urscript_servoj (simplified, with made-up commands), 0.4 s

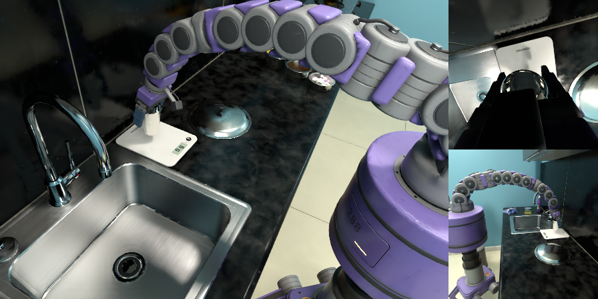R joints 29 27 9 8 -1 15 -6, 597 -513 925, 25 -21 -95, -67 -74 -1, 73. Torso joints 185. Base. Camera 608 301 1517, -24 -71 -66, -97 23 10
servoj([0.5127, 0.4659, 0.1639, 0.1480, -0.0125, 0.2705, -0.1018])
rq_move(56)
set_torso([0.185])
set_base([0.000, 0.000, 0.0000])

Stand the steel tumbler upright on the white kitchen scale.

servoj([0.5154, 0.4876, 0.1662, 0.1323, 0.0101, 0.2670, -0.1055])
rq_move(82)
